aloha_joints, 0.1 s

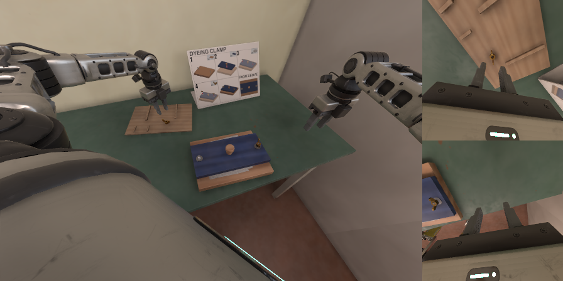R joints 83 0 -84 30 81 -88 -17, 604 -79 151, -1 0 -100, 73 -68 -1, 46. L joints 67 77 -81 81 -93 76 89, 410 508 95, 0 0 -100, 100 -9 0, 29. Torso joints 454. Base. Head 33 52. Camera 103 41 520, 52 33 -79, 54 -84 0
[1.165, 1.340, -1.413, 1.409, -1.621, 1.325, 1.551, 0.27, 1.455, 0.008, -1.459, 0.528, 1.422, -1.531, -0.305, 0.42, 0.454, 0.000, 0.000, 0.000, 0.575, 0.909]

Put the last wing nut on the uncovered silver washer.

[1.142, 1.302, -1.484, 1.356, -1.614, 1.231, 1.541, 0.27, 1.454, 0.006, -1.459, 0.524, 1.422, -1.530, -0.306, 0.42, 0.455, 0.000, 0.000, 0.000, 0.574, 0.909]
